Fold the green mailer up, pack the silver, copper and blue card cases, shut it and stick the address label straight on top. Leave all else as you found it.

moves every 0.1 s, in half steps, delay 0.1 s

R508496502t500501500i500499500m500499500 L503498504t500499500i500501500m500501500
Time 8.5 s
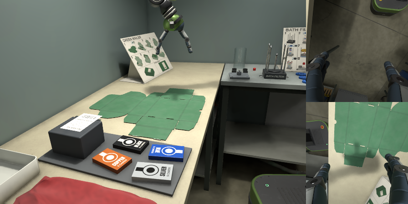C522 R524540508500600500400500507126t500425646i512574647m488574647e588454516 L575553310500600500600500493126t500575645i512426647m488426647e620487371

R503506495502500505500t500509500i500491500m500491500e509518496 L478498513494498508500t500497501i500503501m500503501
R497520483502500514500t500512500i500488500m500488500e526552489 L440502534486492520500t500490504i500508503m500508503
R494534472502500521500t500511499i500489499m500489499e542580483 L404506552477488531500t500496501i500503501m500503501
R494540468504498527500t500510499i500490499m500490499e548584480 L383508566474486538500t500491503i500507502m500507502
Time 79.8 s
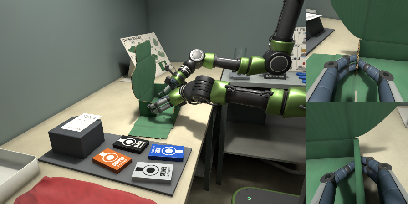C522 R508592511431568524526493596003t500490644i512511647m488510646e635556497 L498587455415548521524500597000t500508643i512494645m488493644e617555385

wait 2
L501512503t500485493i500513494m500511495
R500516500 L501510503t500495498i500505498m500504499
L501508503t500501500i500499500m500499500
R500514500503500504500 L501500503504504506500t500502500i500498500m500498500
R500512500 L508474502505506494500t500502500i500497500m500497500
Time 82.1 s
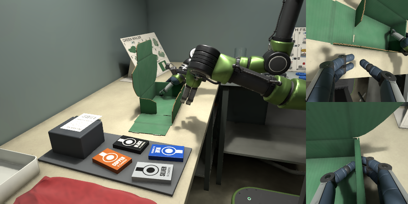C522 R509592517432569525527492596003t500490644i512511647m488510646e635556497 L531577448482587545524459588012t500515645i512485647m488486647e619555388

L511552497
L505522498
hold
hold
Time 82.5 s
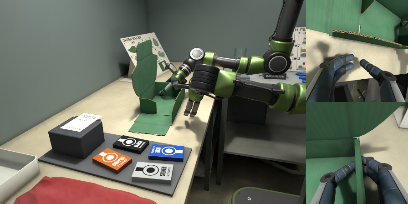C522 R509592517432569525527492596003t500490644i512511647m488510646e635556497 L534587448485588546523458588012t500515645i512485647m488486647e621555387

hold
hold
hold
L502498501
L504498502
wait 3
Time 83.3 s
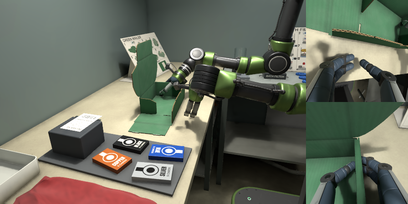C522 R509592517432569525527492596003t500490644i512511647m488510646e635556497 L534588448485588546523458588012t500515645i512485647m488486647e622555387

R502498501500500500500
hold
hold
hold
R503502499t500519490i500482492m500484493
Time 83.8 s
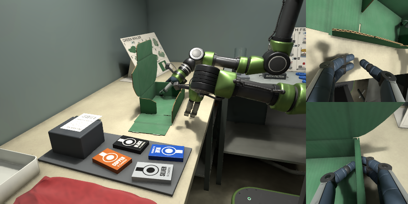C522 R509592517433570525528492596003t500490644i512511647m488510646e635556497 L534588448485588546523458588012t500515645i512485647m488486647e622555387

Rt500508496i500492497m500493497
Rt500499500i500501500m500501500
R501502498500500500500t500498500i500502500m500502500
R504498497498500495500t500498500i500503500m500503500
R508494497494502490500t500497500i500503500m500503500
R510490498491502487500t500489500i500510499m500510500
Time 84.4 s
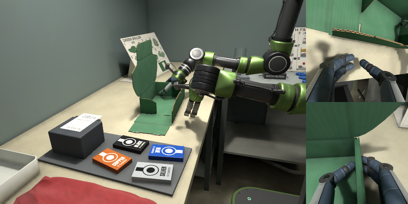C522 R510592517433570525528492596008t500488644i512514648m488513646e635556497 L534588448485588546523458588012t500515645i512485647m488486647e622555387

R514486498489502483500t500481500i500517499m500517500
R513486500489502481500t500484501
R513486497490502479500i500509500
R508494493498502474500
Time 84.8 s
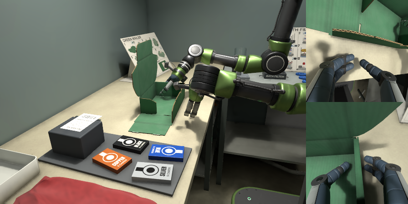C522 R511591517440577522528495596039t500471645i512528647m488527646e633555498 L534588448485588546523458588012t500515645i512485647m488486647e622555387

R505504487503502468500 L499498497
R500512482510502463500m500501501 L482498491500502500500
R501514480511504461500 L461498484
R500516487510504471500 L445500481500504500500
